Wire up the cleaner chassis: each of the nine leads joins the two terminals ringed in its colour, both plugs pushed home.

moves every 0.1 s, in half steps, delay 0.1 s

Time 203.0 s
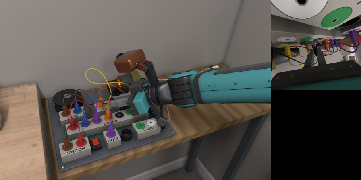C535 R487603380415545528468500405013

R522500479
hold
R503502498
R502506499
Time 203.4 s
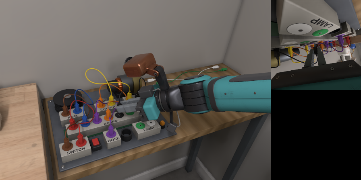C535 R492603375415545528468500405013

R502510499
R502510499
R502508499
hold
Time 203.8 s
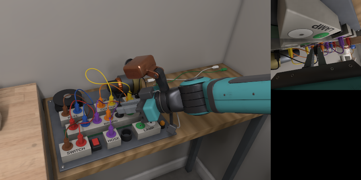C535 R492604375415545528468500405013

hold
hold
R502508499
R502516499
R502524499
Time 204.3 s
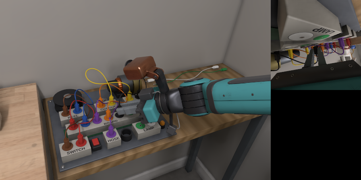C535 R492605375415545528468500405013

R502526499
hold
hold
R502510499
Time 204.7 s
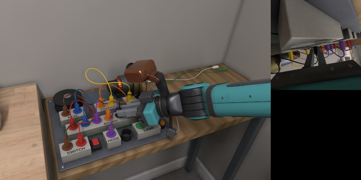C535 R492607375414543529469500405013

R502504499
R502498499
R502496499
R502494499
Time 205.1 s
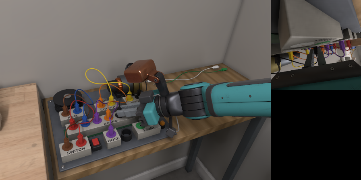C535 R492607375415544528469500405013

hold
hold
R502494499500500500511
hold
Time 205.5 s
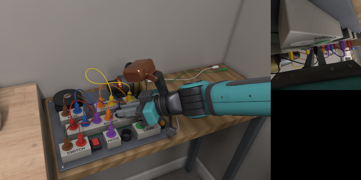C535 R492607375415545528468500405013

hold
hold
R503496498
R517486493500500497500
R534474483499500496500
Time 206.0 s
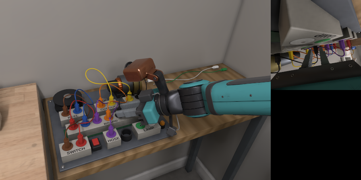C535 R492606375415545528469500405024

R554462469497502485500
R568458457491506474500
R572456453487508465500
R568464461484512460500
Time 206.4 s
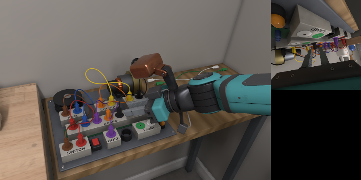C535 R501600370421554528467500406024

R561474472483514458500
R554480479482518457500
R558482498479526453500
R563484519474538450500
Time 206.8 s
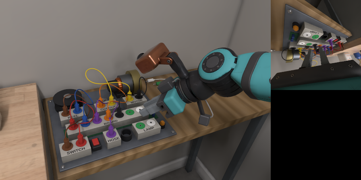C535 R511596365436572527460499408024

R568488547470548448500
R566492566467556450500
R564496580463560455500
R560498588459562460500
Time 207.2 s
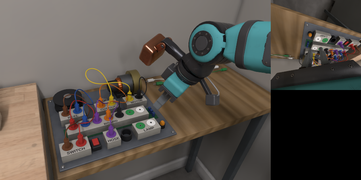C535 R522594371467591525438499421024

R555500591458564466500
R548502591458566471500
R542504590459568477500
R535506588460570485500
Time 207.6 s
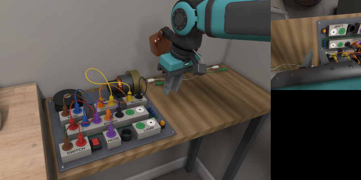C535 R533594389497600505410499455024

R529510582461572491500
R521510578465574495500
R516512574467576499500
R509512572471576501500
